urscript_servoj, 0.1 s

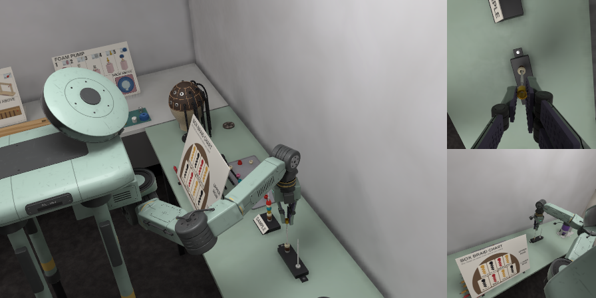R joints 79 108 -78 100 -70 98 -50, 663 -208 959, 0 0 -100, 97 -26 0, 11. Torso joints 608. Base. Camera 117 -1300 2096, 25 78 -57, 93 -36 -9
servoj([1.3709, 1.8778, -1.3636, 1.7481, -1.2280, 1.7128, -0.8767])
rq_move(232)
set_torso([0.608])
set_base([0.000, 0.000, 0.0000])

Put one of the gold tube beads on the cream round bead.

servoj([1.3759, 1.8556, -1.3866, 1.7723, -1.2516, 1.6875, -0.8685])
rq_move(255)
